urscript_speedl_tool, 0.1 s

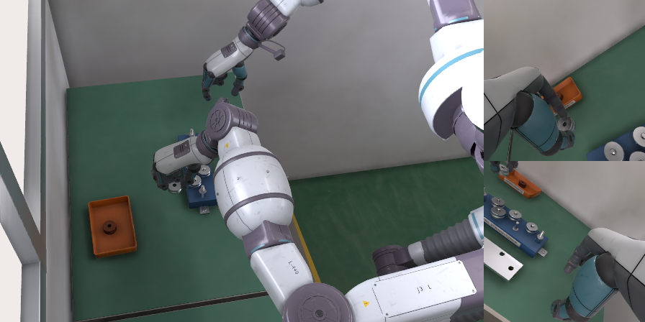R 14 1177 1124, -3 100 -1, -95 -3 -31, 34, tips 21 21 153, 21 96 155, 9 54 93. L -92 1153 798, -4 100 -1, 98 4 19, 13, tips 21 -35 153, 23 -81 155, 9 -56 78. Camera 1265, 5 80 60, 100 -6 0

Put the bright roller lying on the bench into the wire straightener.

speedl(in_tool([0.000, -0.001, 0.000, 0.00, 0.00, 0.00]), a=5) # right
rq_move(182) # right
set_thumb([0.000, 0.000, 0.000]) # right
set_index([0.000, 0.000, 0.000]) # right
set_middle([0.000, 0.000, 0.000]) # right
speedl(in_tool([0.199, 0.119, -0.003, 0.00, 0.00, 0.00]), a=5) # left
rq_move(255) # left
set_thumb([0.000, 0.000, 0.000]) # left
set_index([0.000, 0.000, 0.000]) # left
set_middle([0.000, 0.000, 0.000]) # left
